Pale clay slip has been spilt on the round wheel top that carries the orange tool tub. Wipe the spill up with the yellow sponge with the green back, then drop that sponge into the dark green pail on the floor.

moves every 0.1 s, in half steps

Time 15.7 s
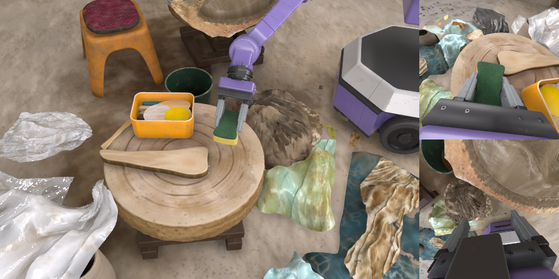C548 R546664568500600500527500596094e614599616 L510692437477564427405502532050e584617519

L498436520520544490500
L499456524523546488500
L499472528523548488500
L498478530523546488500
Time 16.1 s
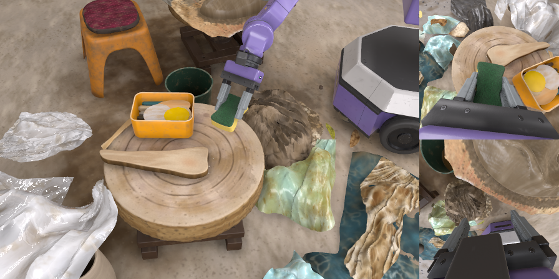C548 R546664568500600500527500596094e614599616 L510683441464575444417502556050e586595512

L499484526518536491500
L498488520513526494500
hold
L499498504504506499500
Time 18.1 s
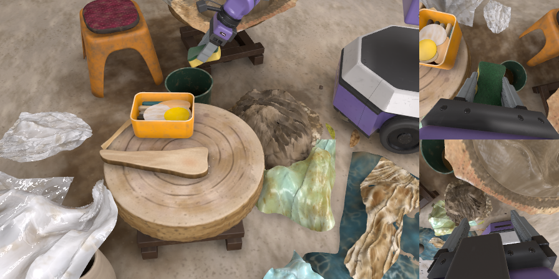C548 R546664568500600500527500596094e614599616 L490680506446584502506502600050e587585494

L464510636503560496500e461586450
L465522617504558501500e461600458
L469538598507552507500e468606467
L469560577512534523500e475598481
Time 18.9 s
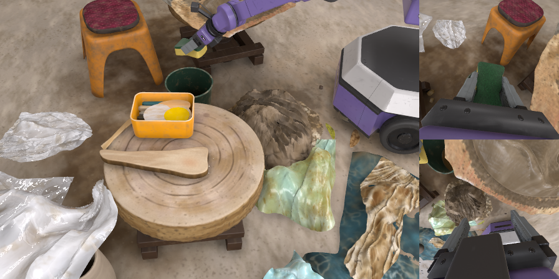C548 R546664568500600500526500596094e614599616 L479698537435569532545501589050e578614490

L492602509525502541500e508586618
L489598504522500543500e519618600
L489590506522500543500e532650565
L495574507517500536500e535646529
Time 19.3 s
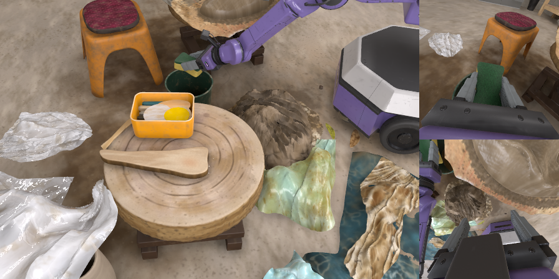C548 R546664568500600500527500596094e614599616 L477716538422547541546500589050e580632506

L499556506513500527500e534624503
L501532504509500516500
hold
hold
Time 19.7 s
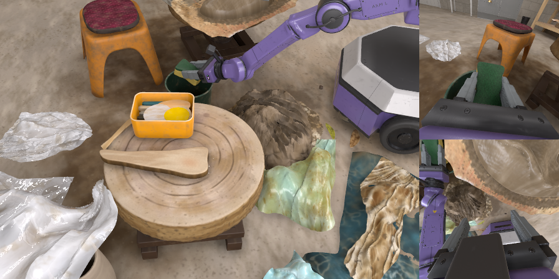C548 R546664568500600500527500596094e614599616 L477723539417535544546500589050e585648506

L500500498500500502500
hold
L500500500
L500500500500500500540
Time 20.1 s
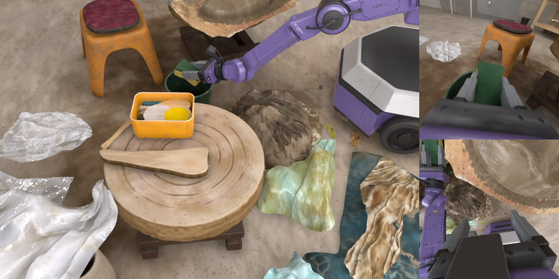C548 R546664568500600500527500596094e614599616 L477723539417534544546500589050e585649506

L500500500500500500540
L500500500500500500540
L500500500500500500512
hold
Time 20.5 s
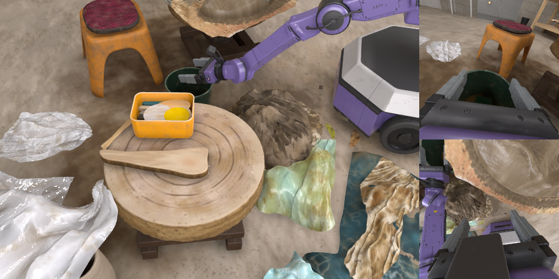C548 R546664568500600500527500596094e614599616 L477723539417534544546500589094e585649506

L500496500499500496500
L500490500495500493500
L502476500491500484500
L504466501486500477500
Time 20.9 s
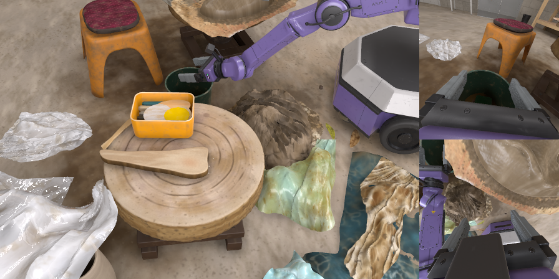C548 R546664568500600500527500596094e614599616 L477722539418538543546500589094e584644507

L504456499484500468500
L505454497482500466500
L505456497484500466500
L507458497483500470500
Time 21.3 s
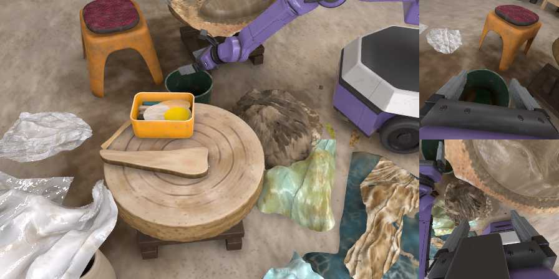C548 R546664568500600500527500596094e614599616 L478715539427556539547500589094e580628508

L505462497487500475500
L503468496488500479500
L501478494492498486500
L501488496496498491500
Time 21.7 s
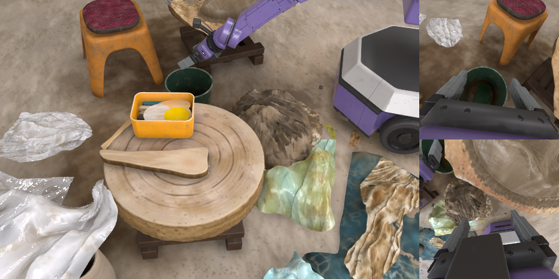C548 R546664568500600500527500596094e614599616 L479709539435568534546500589094e580621508

hold
L500498500498500498500
hold
hold
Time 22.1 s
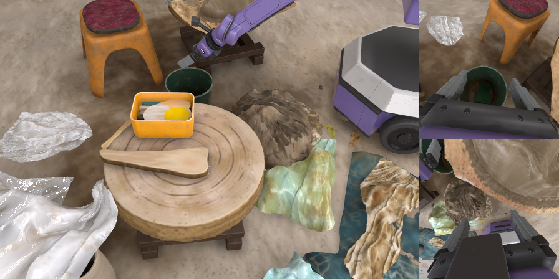C548 R546664568500600500527500596094e614599616 L479708538436569533546500589094e580620510

hold
hold
hold
hold
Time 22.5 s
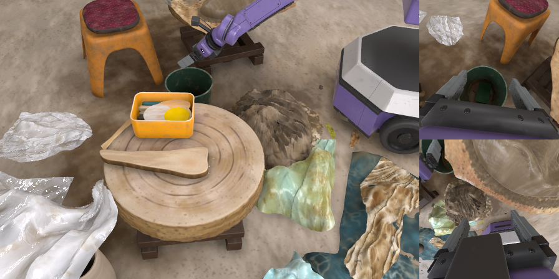C548 R546664568500600500527500596094e614599616 L479708538436570533546500589094e580620510

hold
hold
hold
hold
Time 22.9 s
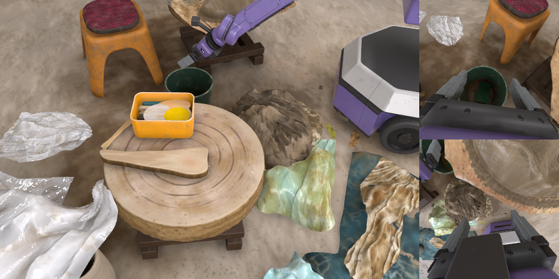C548 R546664568500600500527500596094e614599616 L479708538436570533546500589094e580620510

hold
hold
hold
hold
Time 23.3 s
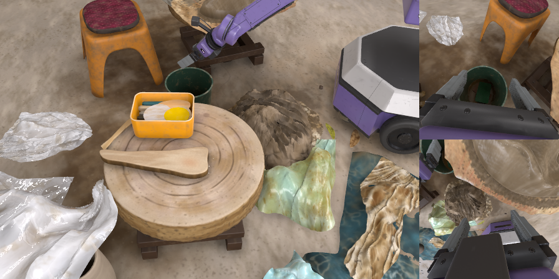C548 R546664568500600500527500596094e614599616 L479708538436570533546500589094e580620510

hold
hold
hold
hold
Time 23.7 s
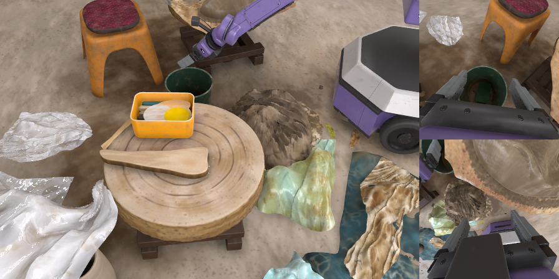C548 R546664568500600500527500596094e614599616 L479708538436570533546500589094e580620510

done
